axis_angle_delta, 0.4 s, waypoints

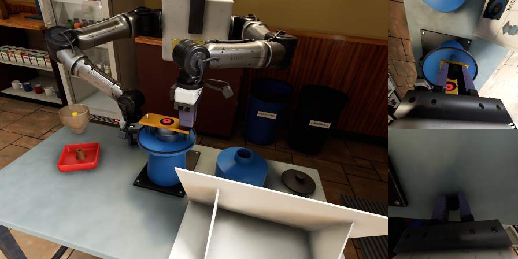R 437 -204 16, -1 0 -100, 9 -100 0, 24. L 605 6 231, 0 0 -100, 98 -21 0, 23. Camera 1156 25 552, -84 0 -54, -4 100 6

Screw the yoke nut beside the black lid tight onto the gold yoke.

right position: 0.0 -0.1 0.0; rotation: -0.04 -0.99 -0.11 0.1; gripper: 1.4
left position: 0.1 -0.1 0.0; rotation: 0.00 0.00 -1.00 52.0; gripper: 1.5
